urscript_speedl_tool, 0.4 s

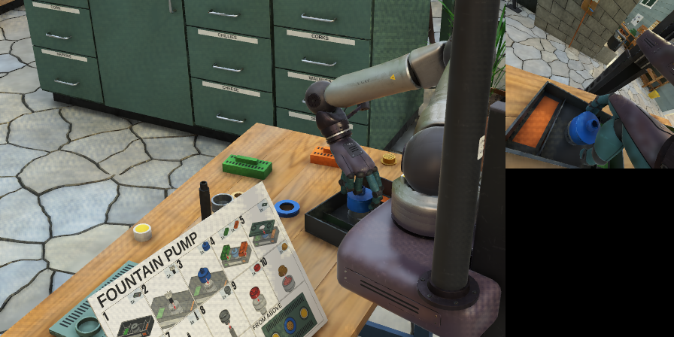R 201 950 1496, 0 100 0, 60 0 -80, 69, tips 5 5 123, 26 88 126, 8 90 125, -9 35 67, -20 36 61. Base. Camera 1017, -2 50 86, 100 4 0

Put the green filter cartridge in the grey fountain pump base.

speedl(in_tool([0.001, 0.000, -0.019, 0.00, 0.00, 0.00]), a=5)
rq_move(66)
set_thumb([0.009, 0.007, 0.002])
set_index([-0.002, -0.007, 0.000])
set_middle([-0.002, -0.012, 0.000])
set_ring([-0.002, 0.009, 0.001])
set_little([0.000, 0.004, 0.000])
set_base([0.000, 0.000, 0.000])
